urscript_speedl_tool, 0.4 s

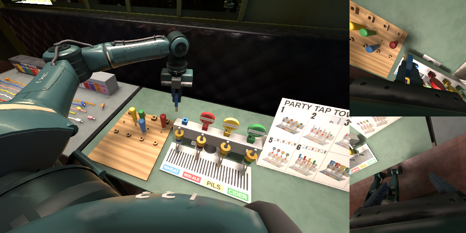R 460 199 -35, 0 100 0, 85 0 -52, 110. L 8 355 458, 0 100 0, 100 0 -8, 11. Base. Head 32 45. Camera 583, 0 71 71, 100 0 0

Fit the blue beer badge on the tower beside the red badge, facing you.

speedl(in_tool([0.000, 0.000, 0.000, 0.00, 0.00, 0.00]), a=5) # right
rq_move(0) # right
speedl(in_tool([-0.025, 0.022, -0.019, 0.01, 0.01, -0.70]), a=5) # left
rq_move(255) # left
set_base([0.000, 0.000, 0.000])
set_head([0.00, 0.00])
